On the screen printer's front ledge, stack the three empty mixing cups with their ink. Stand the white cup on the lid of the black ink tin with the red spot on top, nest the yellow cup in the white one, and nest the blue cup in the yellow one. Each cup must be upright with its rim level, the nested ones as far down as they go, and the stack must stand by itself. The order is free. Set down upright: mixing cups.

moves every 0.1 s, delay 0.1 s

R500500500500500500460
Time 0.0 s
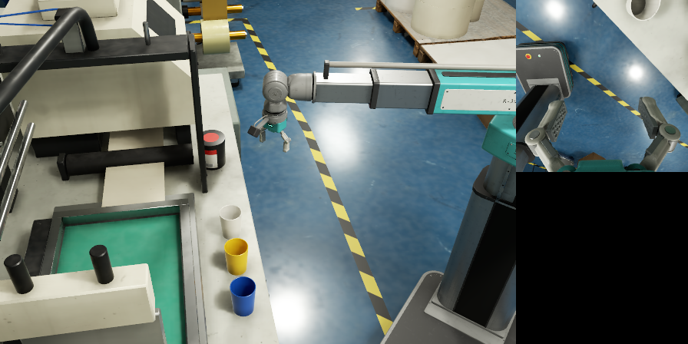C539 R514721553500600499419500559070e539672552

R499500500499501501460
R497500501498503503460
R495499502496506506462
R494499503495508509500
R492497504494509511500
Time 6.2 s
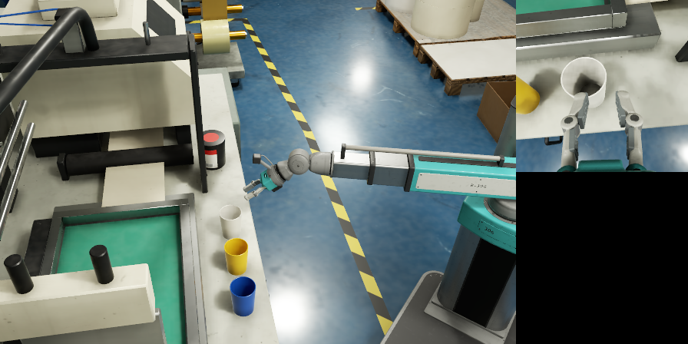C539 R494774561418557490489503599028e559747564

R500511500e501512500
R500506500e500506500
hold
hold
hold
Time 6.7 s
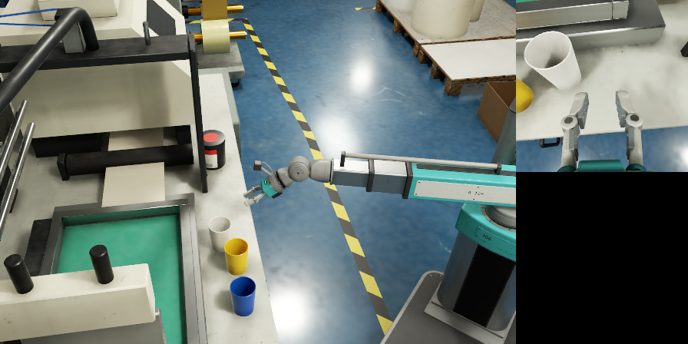C539 R494780561418556489489503599028e559753564

hold
R499500498
R489499489
R479499479500500501500
R473499475
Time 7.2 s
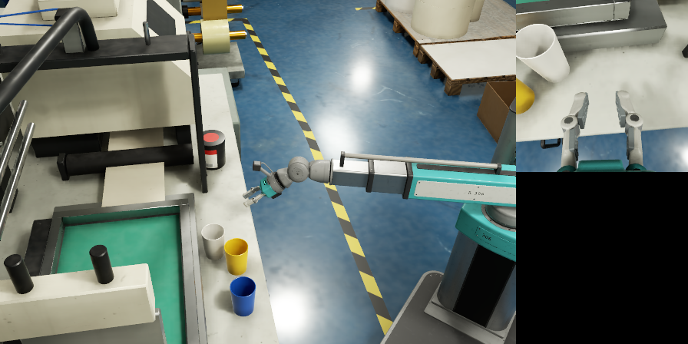C539 R492779559417555489489503599028e558753562

R473498475500500501500
R473498475
R474499474
R474500475
R475500476
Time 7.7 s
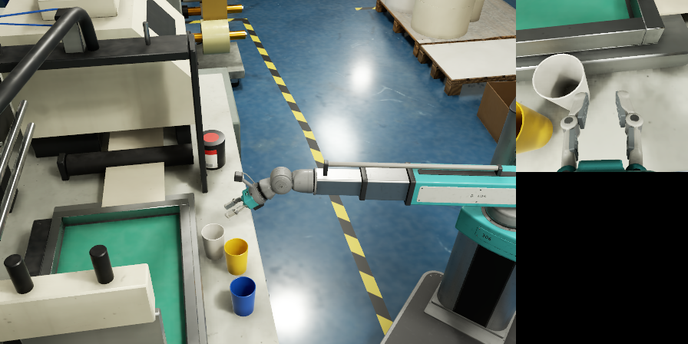C539 R478779546417554490489502599028e544753551

R481504485500500497500
R489509495501500493500
R493512500501500491500
R493513500501499490500
R494513499501499490500
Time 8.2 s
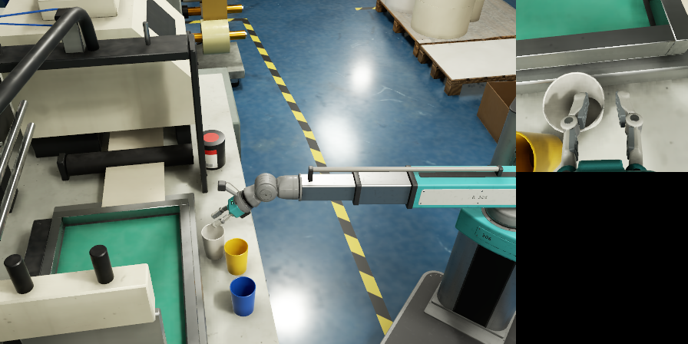C539 R469782539422561490489502599028e533753544

R496511500501500491500
R498506500
R499502500500500498500
hold
R500500500500500500472
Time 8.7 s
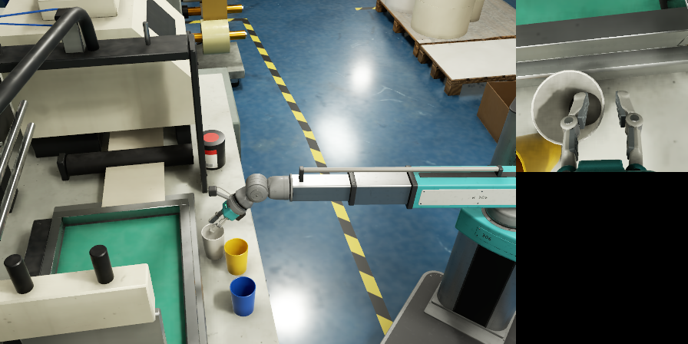C539 R467787539430570490489502599028e527753544

hold
hold
hold
hold
hold
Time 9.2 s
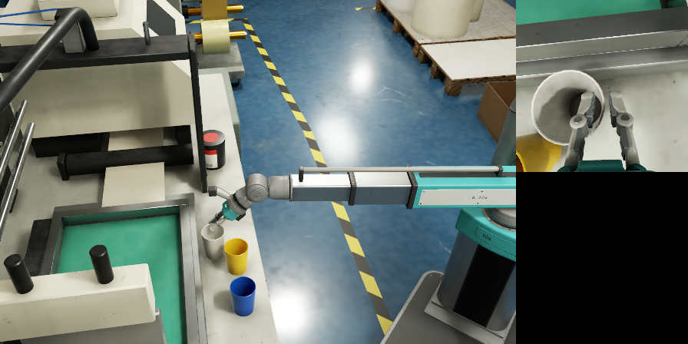C539 R467787539430570490489502599010e527753544

hold
hold
hold
hold
R500498500
